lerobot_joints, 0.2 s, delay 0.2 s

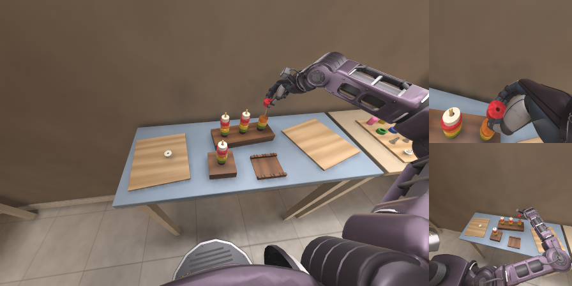R joints 107 73 -100 99 81 -56 57, 547 -320 1041, 12 36 -93, 95 -32 0, 31, tips 14 17 105, 20 60 105, 5 61 105, -9 35 50, -18 34 45. Torso joints 634. Base. Camera 127 -19 1352, 64 -13 -76, -20 -98 0
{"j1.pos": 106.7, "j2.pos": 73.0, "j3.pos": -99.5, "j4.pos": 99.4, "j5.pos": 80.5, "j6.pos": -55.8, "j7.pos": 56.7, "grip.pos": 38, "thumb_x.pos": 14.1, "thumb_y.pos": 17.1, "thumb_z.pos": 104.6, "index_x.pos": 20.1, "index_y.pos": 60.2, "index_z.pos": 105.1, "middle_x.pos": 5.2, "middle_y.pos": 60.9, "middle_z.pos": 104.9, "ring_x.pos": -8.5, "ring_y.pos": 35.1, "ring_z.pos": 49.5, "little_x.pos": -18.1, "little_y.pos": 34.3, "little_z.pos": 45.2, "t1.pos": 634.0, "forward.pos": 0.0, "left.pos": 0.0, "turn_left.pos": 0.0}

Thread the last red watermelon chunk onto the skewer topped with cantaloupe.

{"j1.pos": 106.7, "j2.pos": 72.8, "j3.pos": -99.5, "j4.pos": 99.7, "j5.pos": 80.2, "j6.pos": -55.9, "j7.pos": 57.3, "grip.pos": 20, "thumb_x.pos": 15.0, "thumb_y.pos": 24.2, "thumb_z.pos": 103.5, "index_x.pos": 20.1, "index_y.pos": 56.5, "index_z.pos": 104.7, "middle_x.pos": 5.1, "middle_y.pos": 59.0, "middle_z.pos": 104.3, "ring_x.pos": -8.6, "ring_y.pos": 35.3, "ring_z.pos": 49.3, "little_x.pos": -17.8, "little_y.pos": 34.3, "little_z.pos": 45.2, "t1.pos": 634.0, "forward.pos": -0.1, "left.pos": 0.0, "turn_left.pos": 0.0}
